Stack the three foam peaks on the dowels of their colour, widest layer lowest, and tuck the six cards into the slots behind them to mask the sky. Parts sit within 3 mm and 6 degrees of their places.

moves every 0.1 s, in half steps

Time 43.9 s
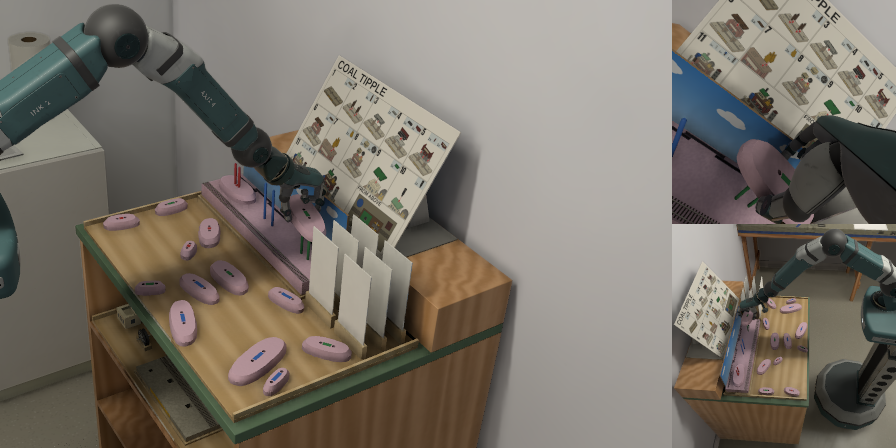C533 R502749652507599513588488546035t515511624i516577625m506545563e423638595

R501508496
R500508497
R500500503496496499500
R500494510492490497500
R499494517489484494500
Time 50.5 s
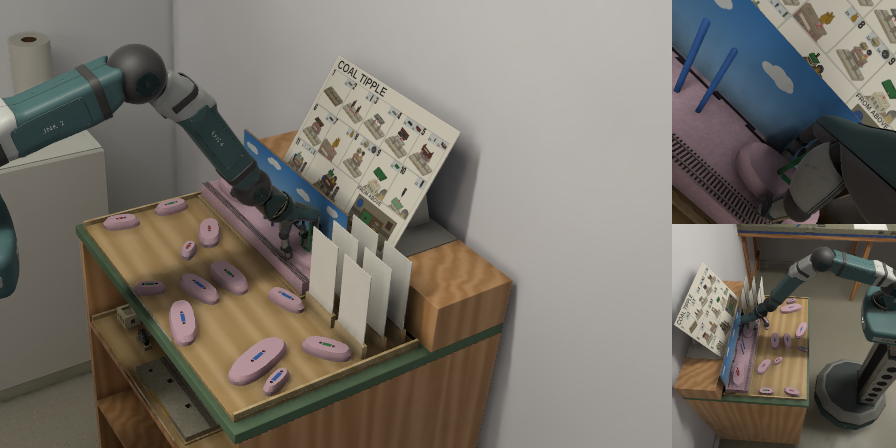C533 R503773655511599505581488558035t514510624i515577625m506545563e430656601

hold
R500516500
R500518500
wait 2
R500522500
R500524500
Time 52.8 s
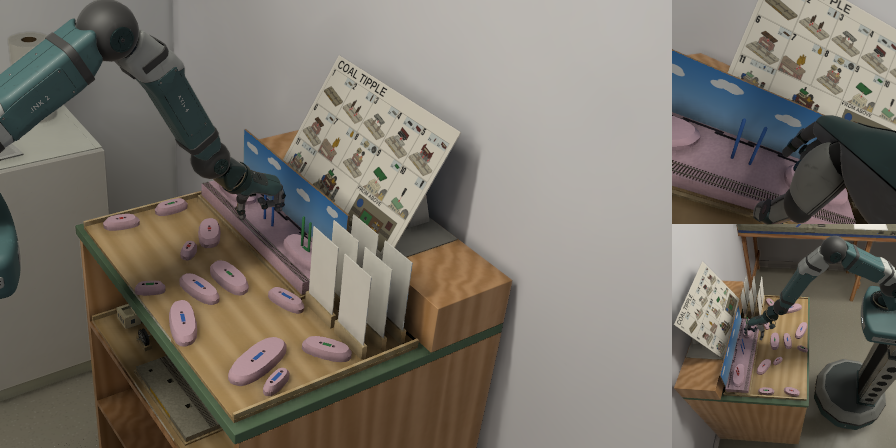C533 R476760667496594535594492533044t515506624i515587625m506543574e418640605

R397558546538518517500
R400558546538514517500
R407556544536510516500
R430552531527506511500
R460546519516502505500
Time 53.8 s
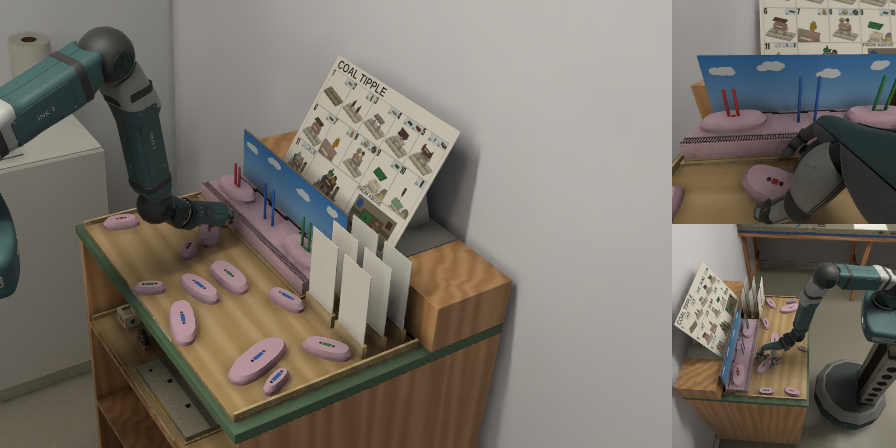C533 R450778680489575565598497519044t515506624i515587625m506543574e413657619

R500534500
R500532500i500494500
R500520497t500504500i500495500
R501510498t500504500i500495500
Ri500495500
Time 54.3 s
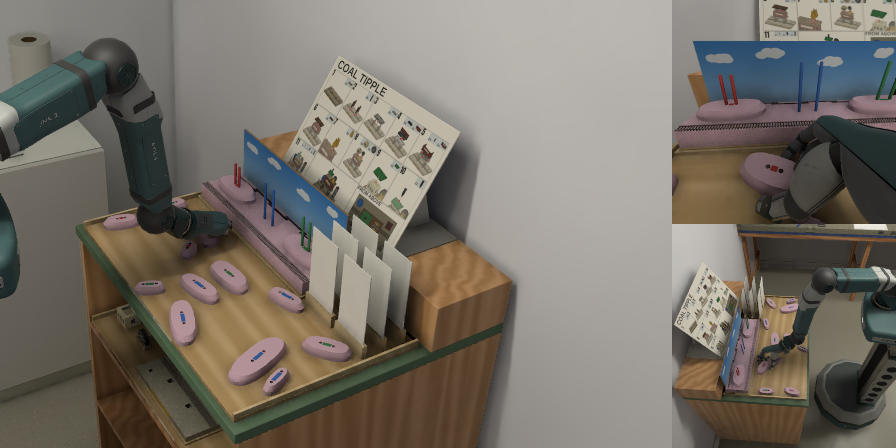C533 R450784680489575565598497519035t516511624i515579625m506543574e414662621

Rt499504500i500495500
Rt499504500i500495500
Rt499505500i500495500
R503502500498500499500t500501500i501499500
R503502502485492496500t500506500i501496500m500500499
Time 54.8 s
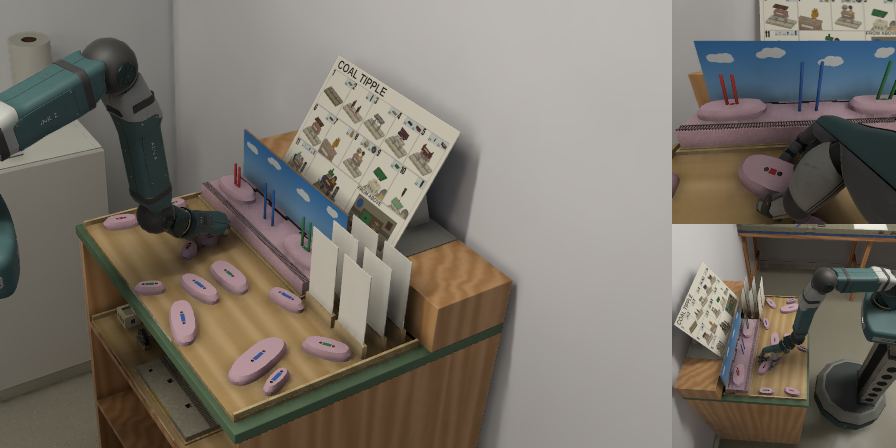C533 R449784680489575565598498519031t515512624i515574625m506543574e414662621

R505500504471480492500t500510499i501492499m500500497
R506498505464472487500t500512499i501490498
R505498507461468485500t498511499m500500497
R503498505462464483500t497513499i501489498m500500497
R501498506465462483500t495512498m500500497
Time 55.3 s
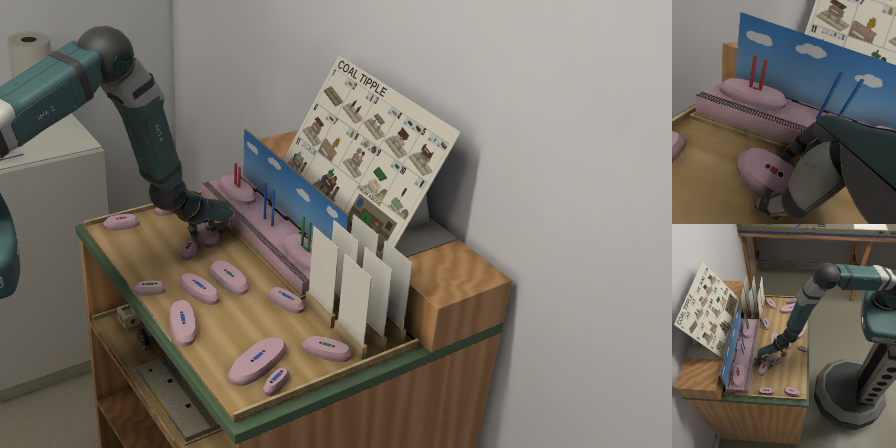C533 R450784681486593535589497545030t519514625i515573625m506543570e412656620

R501500506471464482500m500500497
R501500506478468483500
R500500503487480490500t496511499m500500497
R502502501495492496500
hold
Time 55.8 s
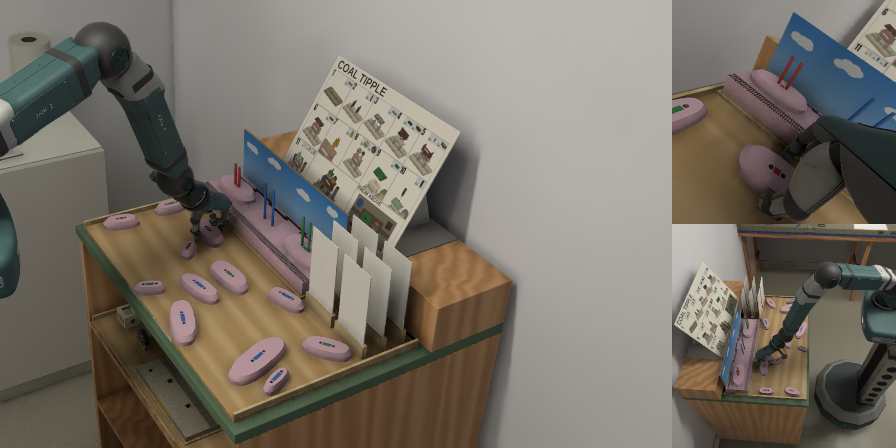C533 R450784681490598515577498564029t516514624i515573625m506544566e411655620

Rm500501498
R500496500t499514498i502487497m500501498
R500472500t499519497i502482496
R503444505t501520497i502481495m500501499
R509424527503502502500
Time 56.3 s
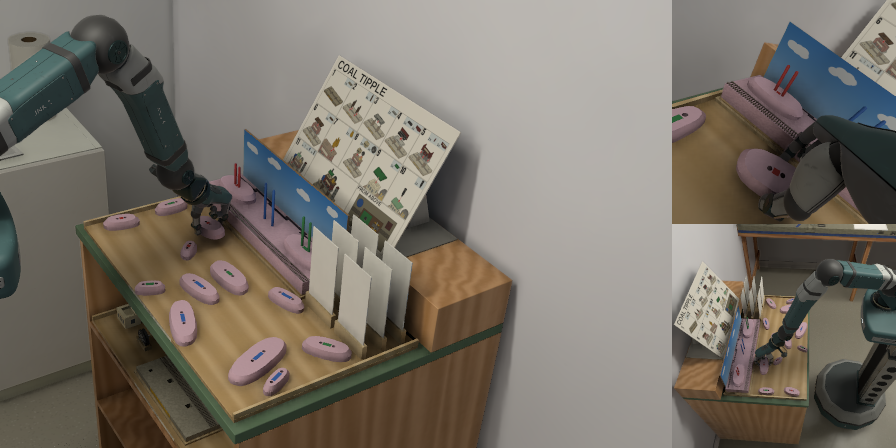C533 R451778682491598515577497564029t514514624i515573625m506545563e410650619

R516414551505504504500
R523408571505504504500
R527408582506504505500
R530422592506504505500
R531446596506504505500
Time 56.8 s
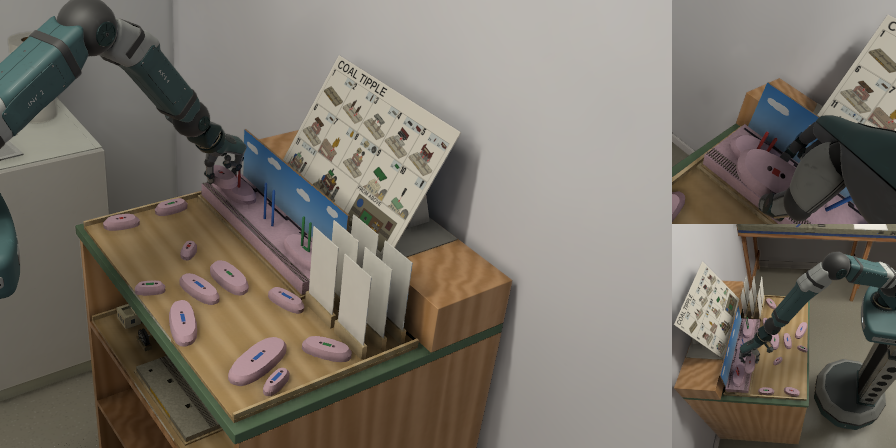C533 R457755701487597520579498561030t514514624i515572625m506545563e406644618

R537482580505504504500
R538510552504504501500t503520497
R524514524
hold
R501500498
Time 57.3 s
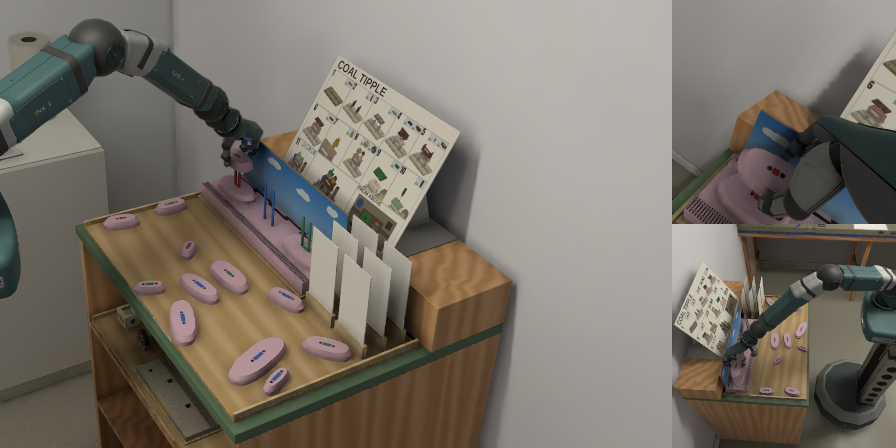C533 R464754714486596523581498559030t515514624i515572625m506545563e408654622

hold
hold
hold
hold
R500504500499504504500
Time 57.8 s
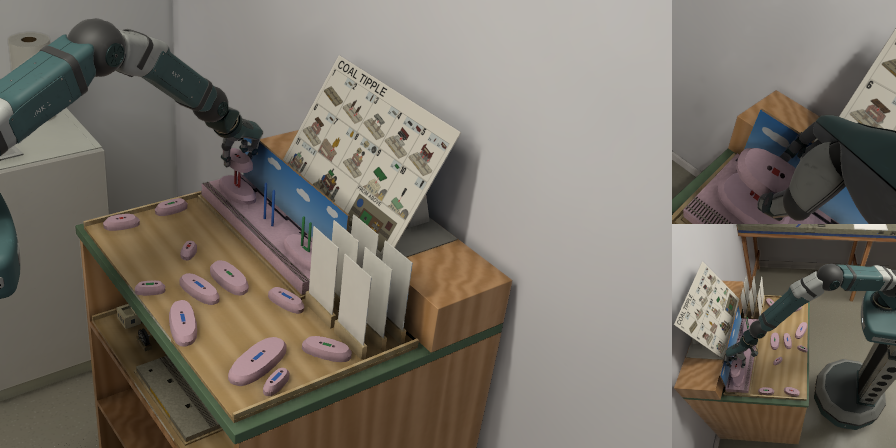C533 R464754713486596523581497559030t515514624i515572625m506545563e408654622

R500510500499506507500
R500512500501506506500
R500510500t503519497i502483496
R501512498502506504500
R501516498505510507500
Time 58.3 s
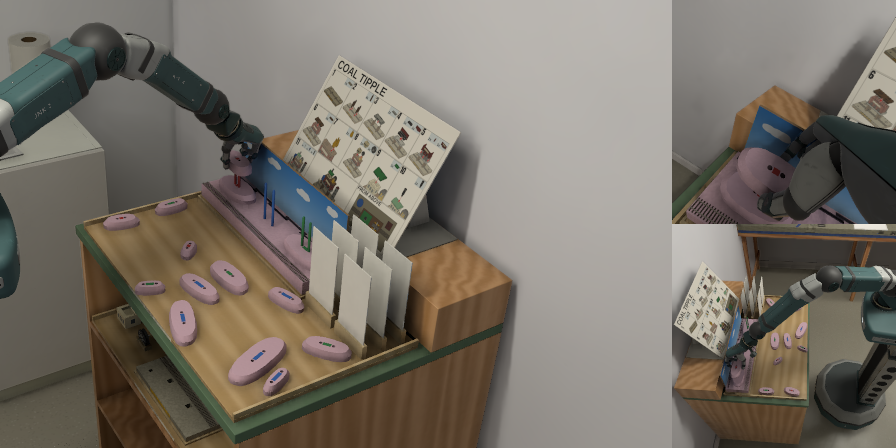C533 R464756713483595525584501555030t516514624i515572625m506545563e409657622

R501514498
hold
hold
R501522498
R501538498502502501500
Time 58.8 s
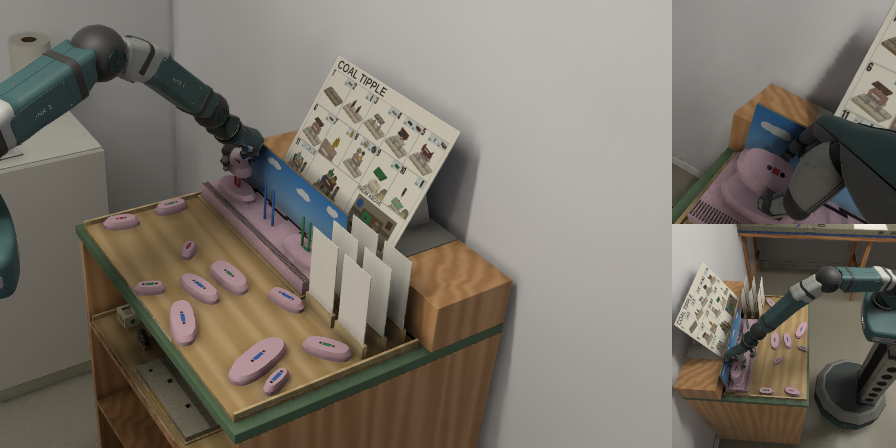C533 R464758713482595527585501553030t515514624i515572625m506545563e409658623

R501548498
R500550497502502501500
R500544497502502501500
R501538498
R501530498
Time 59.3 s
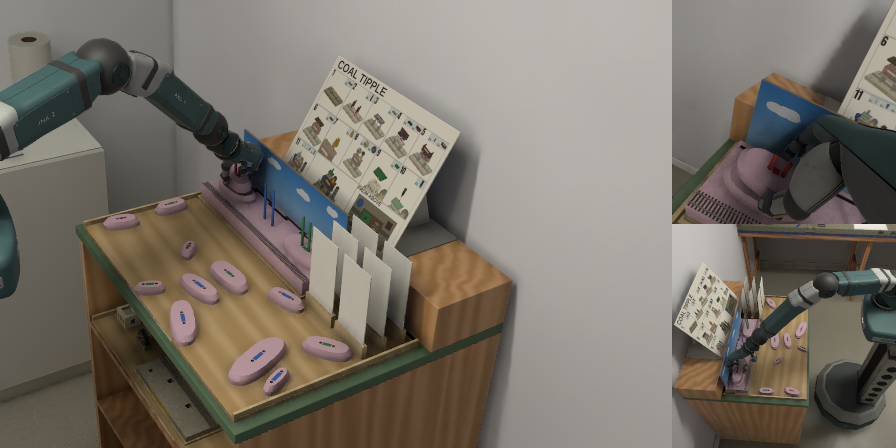C533 R464768713482594529586501551030t515514624i515572625m506545563e410665624

R501526498
hold
R500512497
hold
hold
R501504498t502510499i501491499
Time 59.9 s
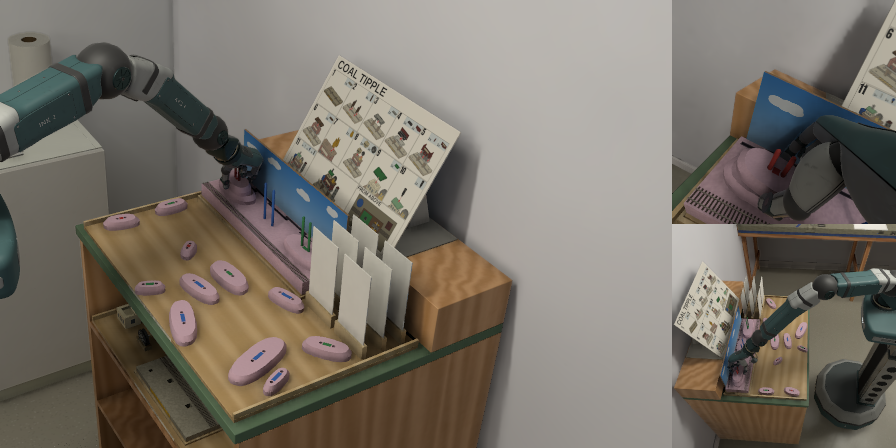C533 R464769713482594529586500551030t515514624i515573625m506545563e410666624

R501494498t500499500i500499500
R500470497t500498500i500502500
R498442496t500496500i500504500
R495422483498500499500t500490500i500513500m500499503
R496424466497498498500t500493500i500513500m500499506
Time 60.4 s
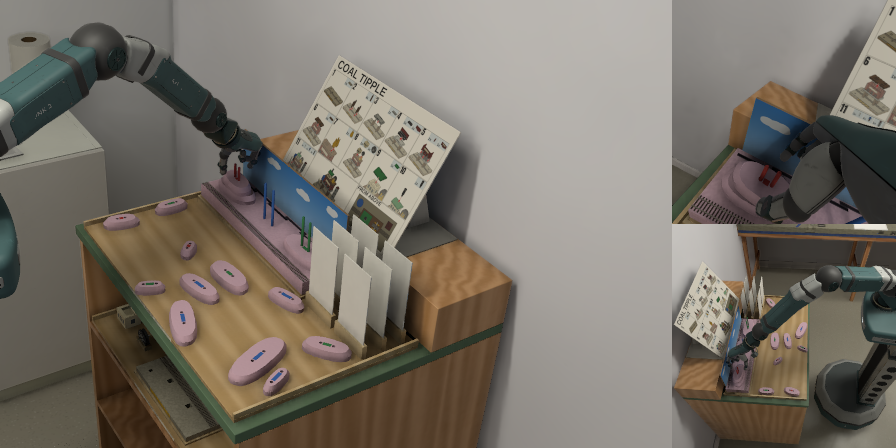C533 R463757711483594528586500552040t515508624i515581625m506545565e409656622

R499466433492494494500m500498508
R499512400486492492500m500499507
R501536386485490490500m500500505
R500538383486490489500
R499538385486490489500m500500502
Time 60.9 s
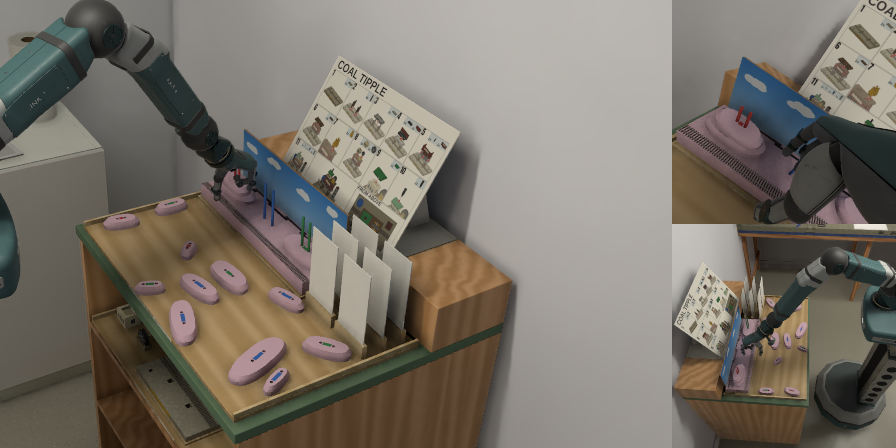C533 R463761683490598516581499558045t515505624i515587625m506544573e411642614

R500538383486490489500
R501540382486492489500
R501538382486492489500
R500538383486492489500
R501540392489494489500
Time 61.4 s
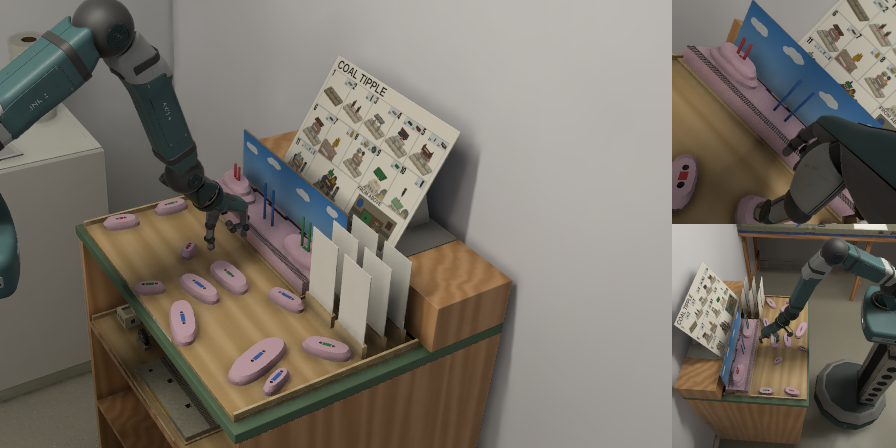C533 R463771652500600504577498564045t515505624i515587625m506543574e416639605

R502540420491496493500
R503540451494498495500
R502526478
R501508493
hold
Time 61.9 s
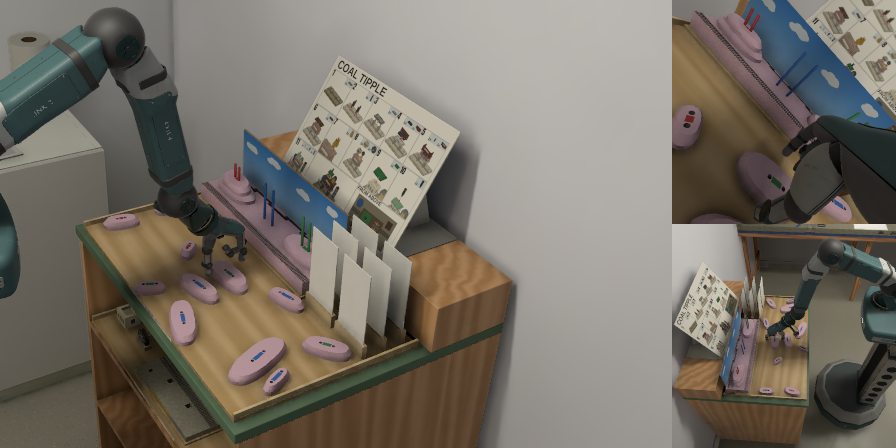C533 R463778643503600500576497565045t515505624i515587625m506543574e420642603

hold
R503518500t500505500i499494500
R503534500
R502534501t500505500i500494500
R500522500t500505500i500495500
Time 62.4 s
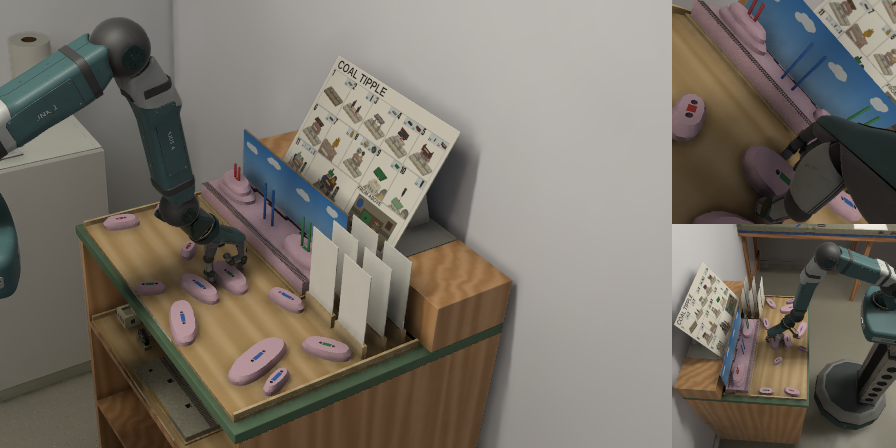C533 R463784643503600500576497565037t515510624i515581625m506543574e422647605

Rt500504500i500495500
R500502500t500504500i500495500
Rt500504500i500495500
Rt500505500i500495500
R500502500498496499500i500498500
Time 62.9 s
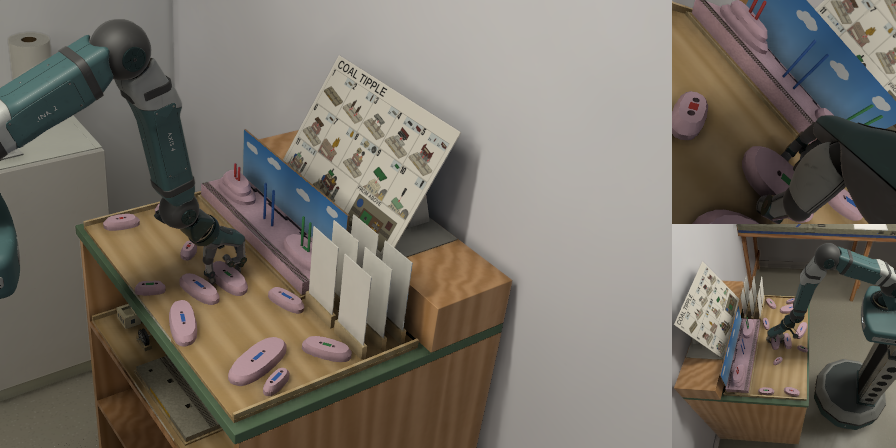C533 R463784643503600500576498565032t515512624i515575625m506543574e423647605

R500502500497494498500t501504500i501497500
Rt500508500i501494499m500500498
Rt499511499i501490498m500500497
Rm500500497
Rt499513499i501490499m500500497
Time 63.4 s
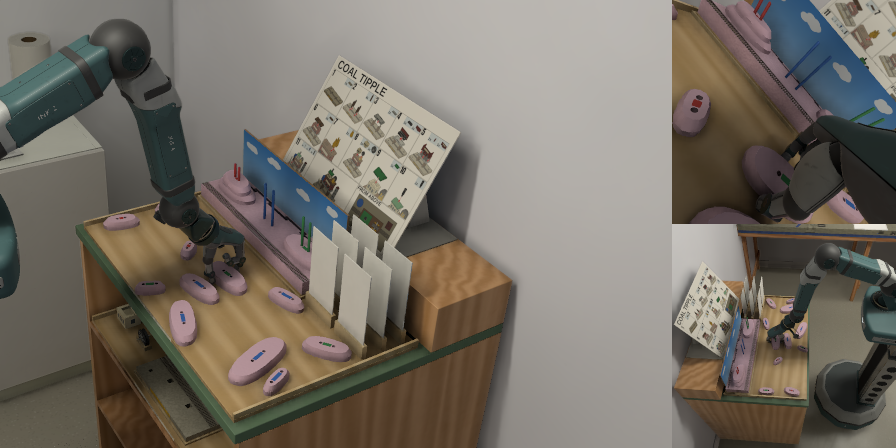C533 R463784642504600498574498567031t516512624i515574625m506543571e423647605

R502498501t499515498i501488498m500500497
R502478501t500520497i502484497m500500497
R506452502t501520497i502482496m500500497
R525432510500502500500t501520497i502481496m500500497
R551422520502506501500m500500497
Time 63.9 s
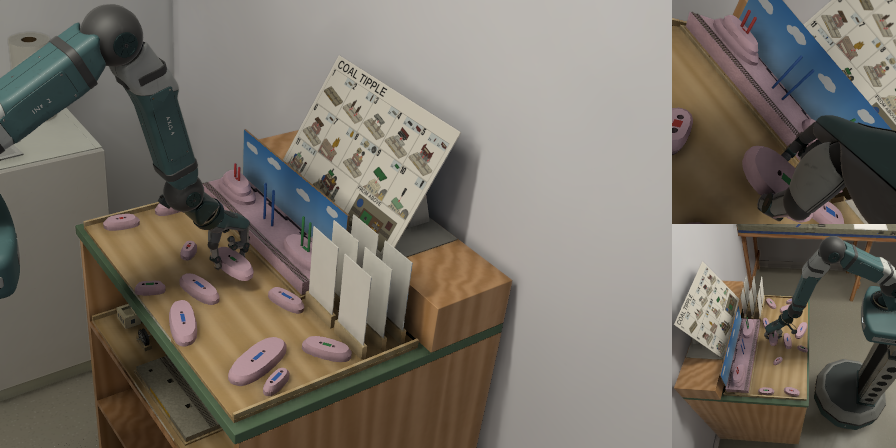C533 R467773644504600499575498566030t515514624i515574625m506543567e420641603

R569420526502508501500m500500497
R577420528502508501500
R582420529502508501500
R586422527502508501500m500501498
R592436519502510501500
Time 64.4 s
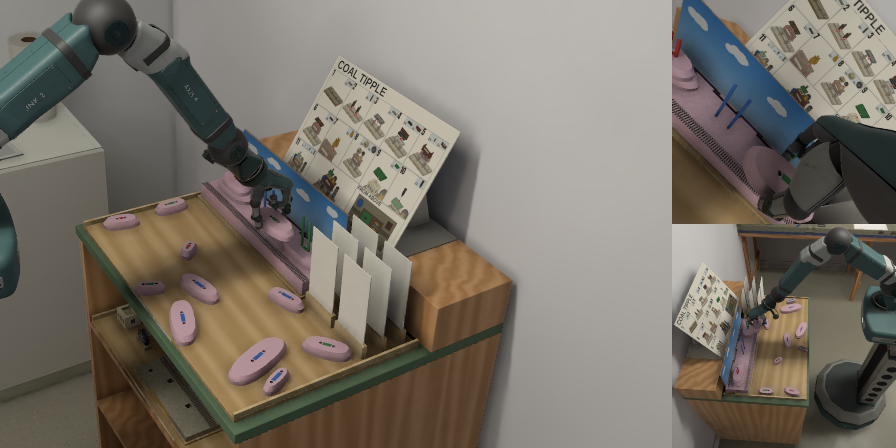C533 R486754651503600500579498561030t515514624i515574625m507544564e419634597

R593454515503512502500
R577482515503510502500
R553506516
R527512511
R510506503
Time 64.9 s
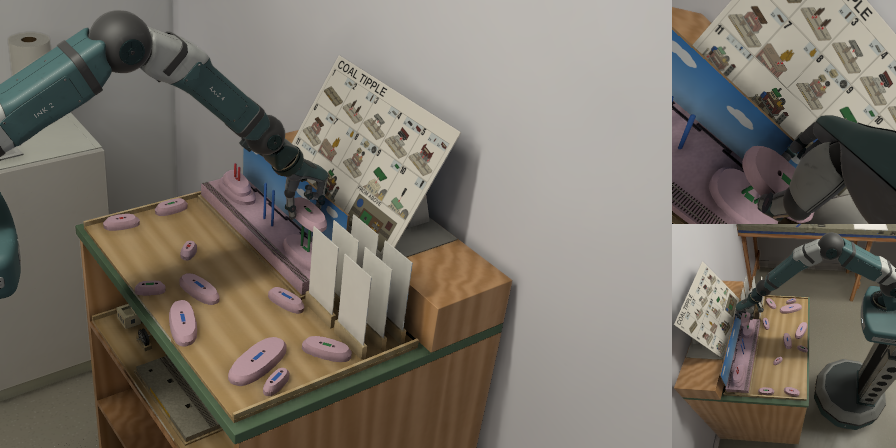C533 R503749655501600501583499556030t515514624i515574625m507544563e424641597

R501500498501500498500
hold
hold
hold
R497502500
hold
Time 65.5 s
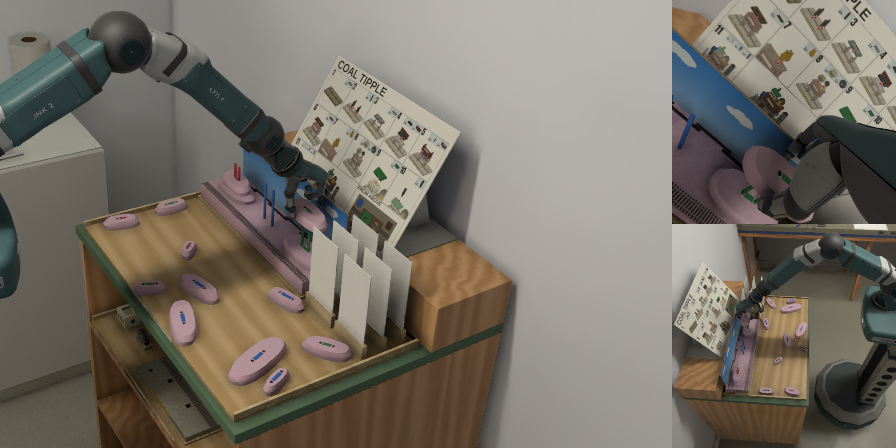C533 R503750655501600501583498556030t515514624i515574625m507544563e424641597

R497504500499500502500
R500506500
R500508500
R500510500
R500514500
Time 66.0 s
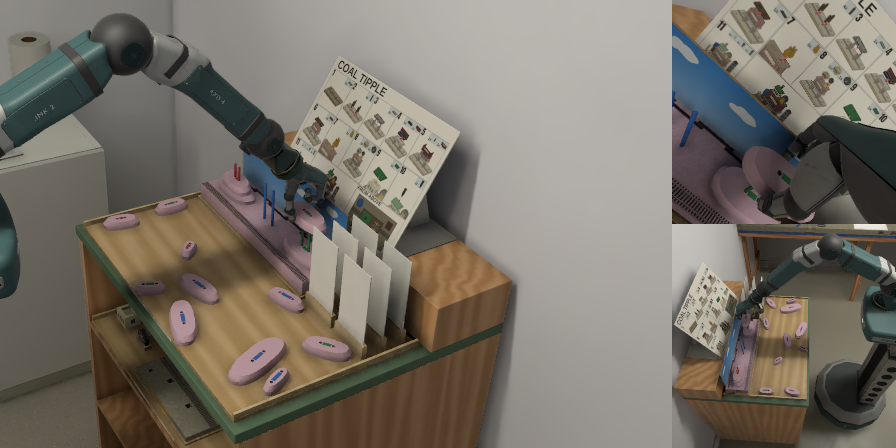C533 R503751655501600501583499556030t515514624i515574625m507544563e425642598

R500514500498498499500
R500512500
hold
R500502500
hold
R500504500
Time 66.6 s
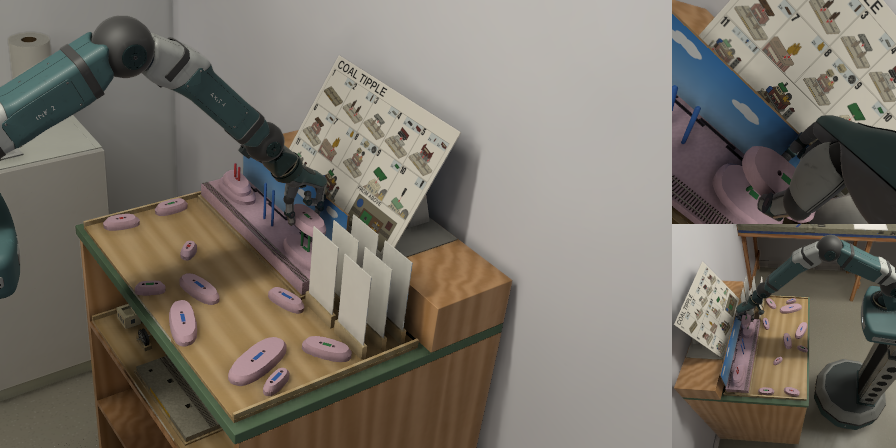C533 R503753655501600500583499556030t515514624i515574625m507544563e425643598

R500522500
R500542500502502501500
R500554500
R500556500502502501500
R500554500502502501500
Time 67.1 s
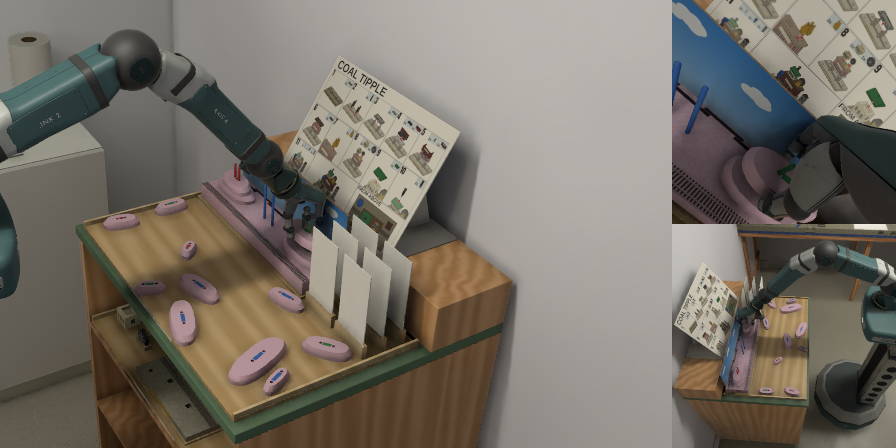C533 R503764655500600501583499555030t514514624i514574625m507544563e428650600

R500550500502502501500
R500538500
R500526500
R500516500
hold
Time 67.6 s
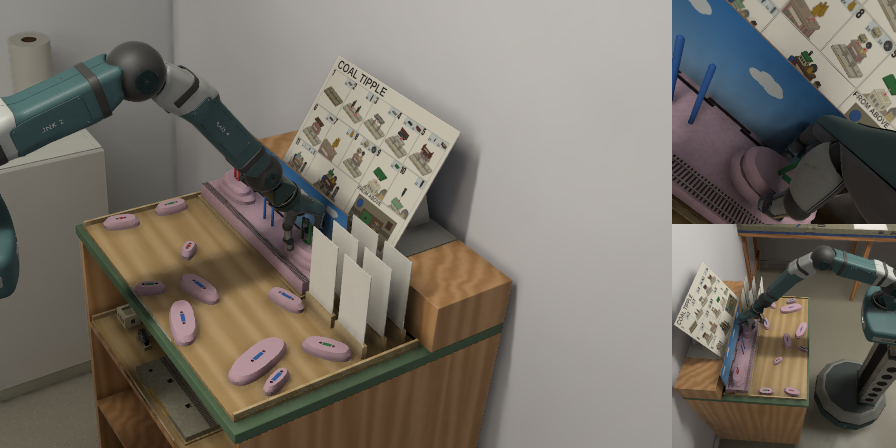C533 R503769655500600502584499554030t514514624i514574625m507544563e429655601

hold
R500504500t500510499i501491499
R498494499t500501500i500500501
R498468499t500498500i500502500
R498438499t500496500i500503500
R495408496t500489500i500512499m500499503
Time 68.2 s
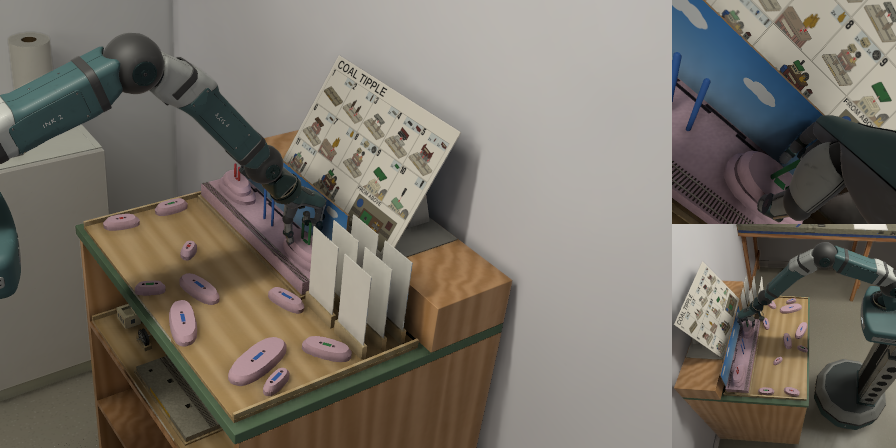C533 R503763655500600502584499554033t514512624i514576626m507544563e428649600

R490400490502502501500t500488500i500517500m500499506
R468428460505512504500i501514500
R442466424511522506500t501496500i501507500m500500506
R435498398515530507500m500500506
R443520384517536508500
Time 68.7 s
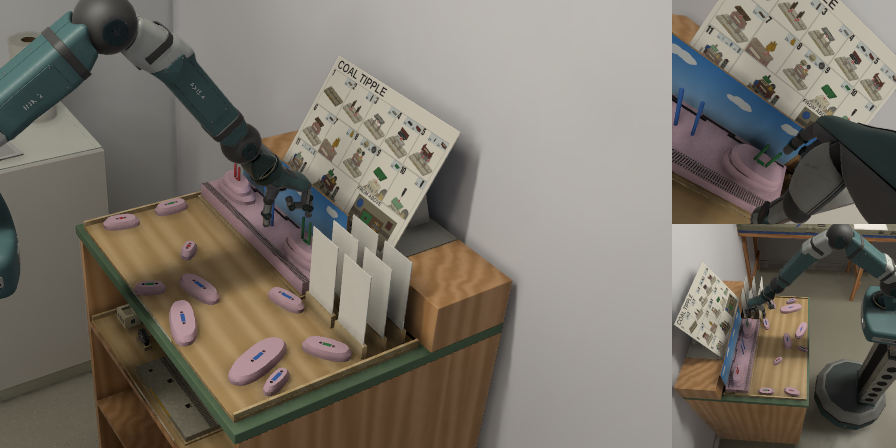C533 R492748641498600510591498542052t515501624i515592626m507543571e420630591

R457536377517538508500m500500503
R471544375516540505500
R485550374515542504500
R493554373515542504500
R500556373514542501500
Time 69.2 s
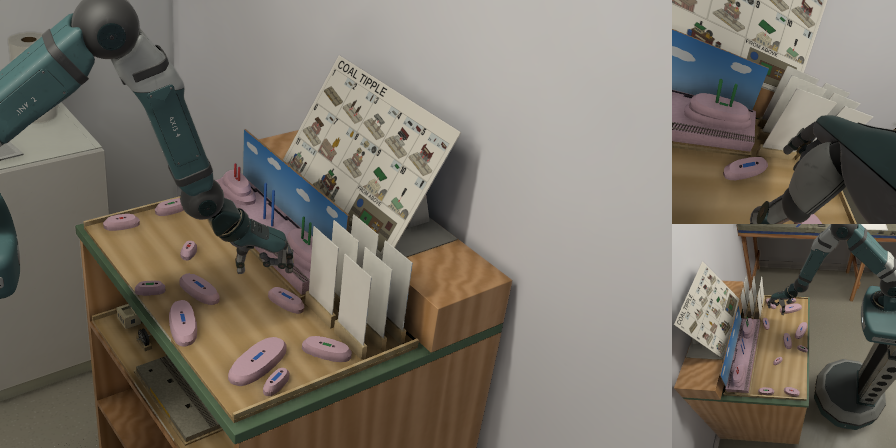C533 R485759609501597525600498504052t515501624i515592626m506543574e424629579

R502558374516544500500
R502558377515542497500
R502558384514538496500
R502554413510528497500
R501546447504518498500
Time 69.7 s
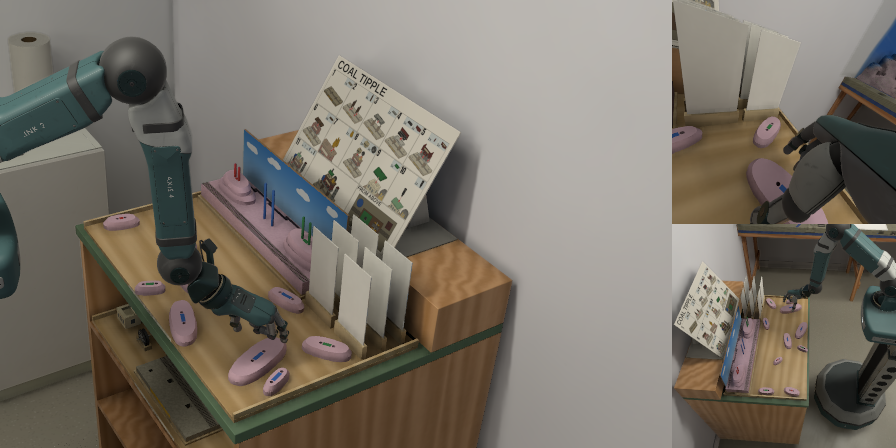C533 R485774581514592535595498469052t515501624i515592626m506543574e436641566

R500528474
R500510490
hold
R501500498500500500500
R501502498t500505500i500496500
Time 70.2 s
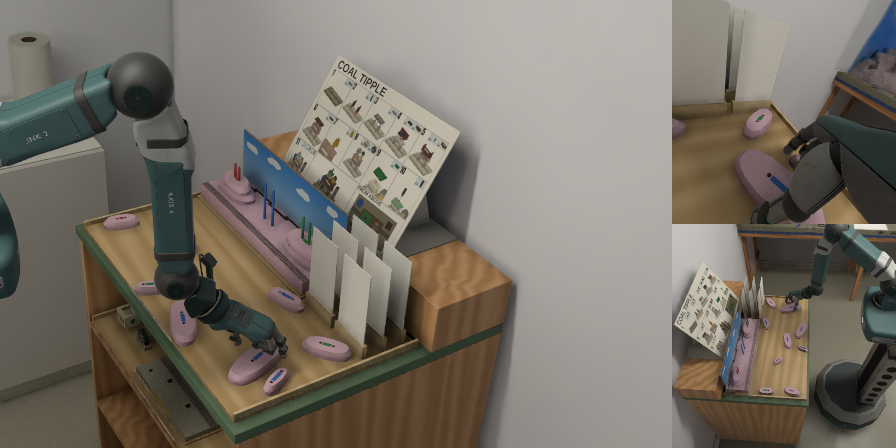C533 R485778578515592535594498466052t515501624i515592626m506543574e438644564

R501518498
R501532498i500496500
R501530498t500504500i500496500
R500520500t500504500i500496500
Rt500504500i500495500
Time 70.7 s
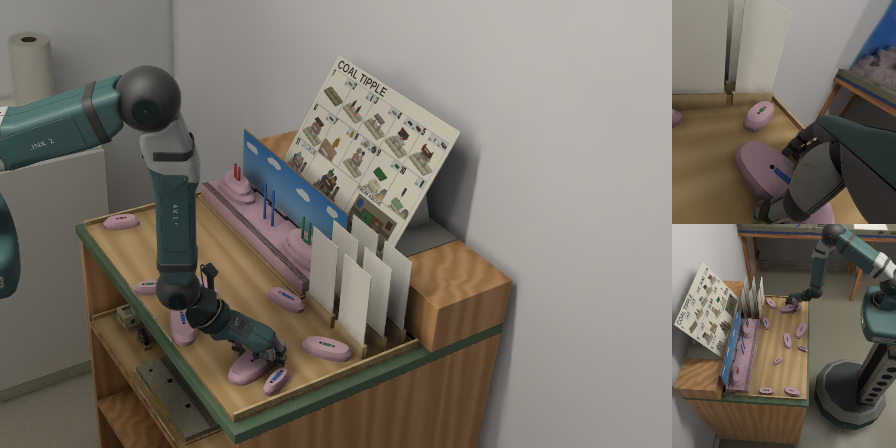C533 R486784577515592535594498466044t515506624i515587625m506543574e441650565

R498504499t500504500i500495500
Rt500504500i500495500
Ri500495500
Rt499500500i500500499
R500504500498498499500t500504500i500497500
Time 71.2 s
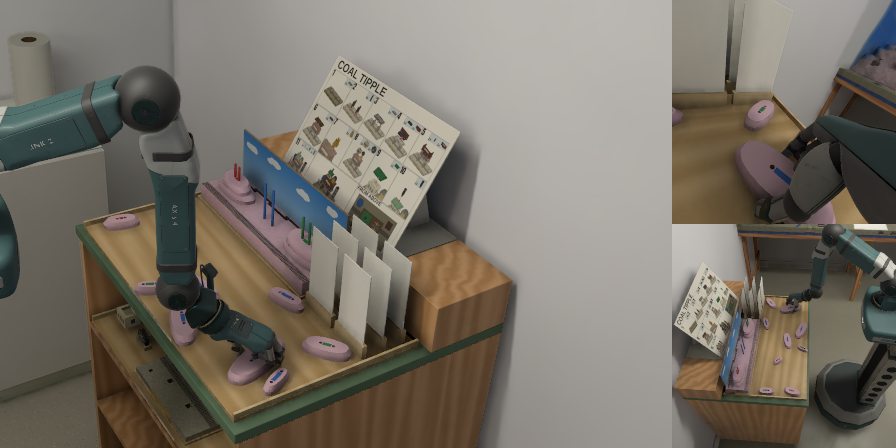C533 R485784578515592535594498466039t515508624i515581625m506543574e441650565

R499502502488486503500t500509500i500493500m500500497
R496502505474470507500t501511500i501490500
R494502508465458506500t499510500i501490499m500500497
R491500508463454504500t496511499i501488499m500500497
R490502510463452502500m500500497
